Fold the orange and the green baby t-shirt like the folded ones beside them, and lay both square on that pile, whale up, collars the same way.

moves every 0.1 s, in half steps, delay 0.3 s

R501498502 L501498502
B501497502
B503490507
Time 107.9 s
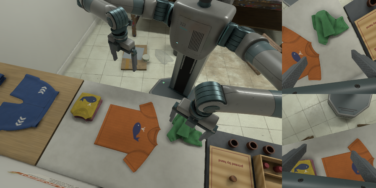C558 R476654396500600500580500440128e428598465 L546656305500600500580500441128e631599309

B505479514
B508468520
B511459526
B514451531
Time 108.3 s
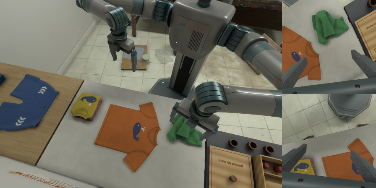C558 R475654395500600500581500442128e426598464 L547656305500600500581500442128e630599310

B516445536
B517440540
B518437542
B519435543
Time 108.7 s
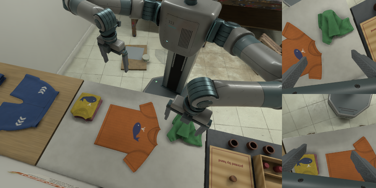C558 R462654393500600500586500448128e411598458 L541656309500600500586500449128e625599319

B519435542
B518437541
B517441539
B516447536
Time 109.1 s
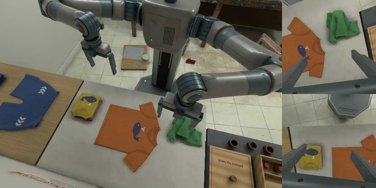C558 R445654387500600500592500460128e386598445 L534656313500600500592500460128e617599334

B513454531
B510462525
B508470519
B505480513
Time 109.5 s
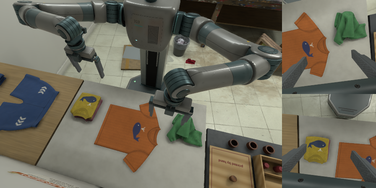C558 R428654378500600500596500471128e360598427 L526656317500600500596500471128e604599349

B502491506
hold
hold
hold
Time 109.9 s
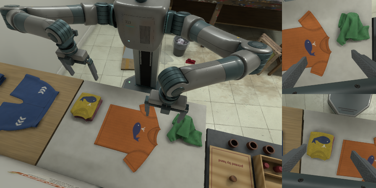C558 R423654376500600500597500475128e354598422 L523656318500600500597500475128e600599353

hold
hold
R499502496500504500500 L497500500500496500500
R504504489500506500495 L499504498500494500495
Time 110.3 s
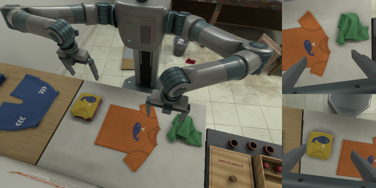C558 R424654376500600500597500475128e353598421 L524656318500600500597500476128e600599354

R507510477500512500500 L496510495500488500500
R509514466500516500494 L494516492500482500495
R510520454500524500500 L492522489500476500500
R512526446500528500493 L489526486500472500492
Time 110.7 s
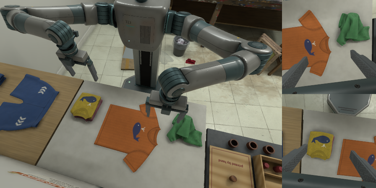C558 R424655374500600500596500472123e354598420 L523657317500600500598500479123e599600353

R514532436498534501500 L488532484500466500500
R514538429498540501492 L485536481500462500493
R516542425497542500500e535514453 L484542479498458501500
R517544424497544500493 L484544479497456500492
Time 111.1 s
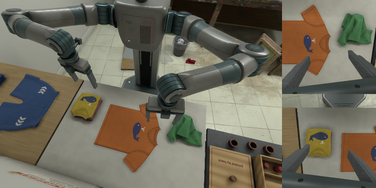C558 R426659366500600501591500459110e357600416 L521661315500600501600500492110e598601352

R514544426497544500500 L485544481498456501500
R515546431498546501492 L485544481500456500492
R513548435500546500500 L487546480500456500500e475518487
R514548436497546500492 L485548481500456500493e476516488
